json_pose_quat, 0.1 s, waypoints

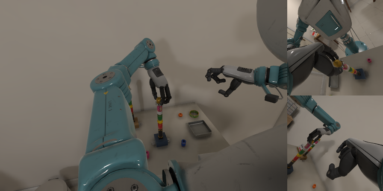R 488 -76 332, 44 43 -79, 56 56 61, 30, tips 16 16 107, 16 78 108, 6 43 74. L 523 131 278, -1 -1 -100, 87 48 -1, 32, tips 15 -23 124, 24 -70 125, 6 -70 125. Base. Camera 23 213 635, 84 -3 -55, -9 -99 -9
{"right": {"position": [0.488, -0.076, 0.332], "rotation": [0.125, 0.362, 0.874, 0.300], "gripper": 0.030, "thumb": [0.016, 0.016, 0.107], "index": [0.016, 0.078, 0.108], "middle": [0.006, 0.043, 0.074]}, "left": {"position": [0.523, 0.131, 0.278], "rotation": [0.003, -0.508, -0.862, 0.005], "gripper": 0.032, "thumb": [0.015, -0.023, 0.124], "index": [0.024, -0.070, 0.125], "middle": [0.006, -0.070, 0.125]}, "base": [0.000, 0.000, 0.000]}

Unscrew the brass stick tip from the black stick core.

{"right": {"position": [0.488, -0.076, 0.333], "rotation": [0.128, 0.360, 0.873, 0.302], "index": [0.016, 0.079, 0.108], "middle": [0.006, 0.044, 0.075]}, "left": {"position": [0.523, 0.131, 0.280], "rotation": [0.004, -0.573, -0.819, 0.003], "gripper": 0.033, "thumb": [0.015, -0.022, 0.124]}, "base": [-0.001, 0.000, 0.000]}
